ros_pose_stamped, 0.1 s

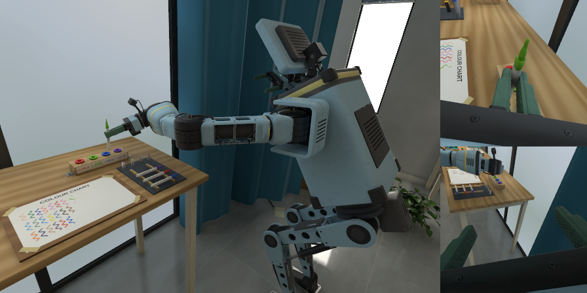R 435 -93 300, 46 86 -24, 86 -36 36, 110. L 652 615 130, 29 90 -32, 93 -35 -14, 9. Base. Camera -231 972 472, 60 -70 -40, -74 -67 6
right_pose: {position: {x: 0.4346, y: -0.0927, z: 0.3000}, orientation: {x: -0.586, y: -0.527, z: -0.578, w: 0.210}}
right_gripper: {position: 0.1100}
left_pose: {position: {x: 0.6519, y: 0.6145, z: 0.1297}, orientation: {x: -0.690, y: -0.430, z: -0.445, w: 0.376}}
left_gripper: {position: 0.0092}
base: {forward: 0.0000, left: 0.0000, turn_left: 0.000}

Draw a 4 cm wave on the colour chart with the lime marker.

right_pose: {position: {x: 0.4345, y: -0.0925, z: 0.2999}, orientation: {x: -0.586, y: -0.527, z: -0.578, w: 0.210}}
left_pose: {position: {x: 0.6592, y: 0.6194, z: 0.1245}, orientation: {x: -0.660, y: -0.468, z: -0.476, w: 0.344}}
left_gripper: {position: 0.0000}
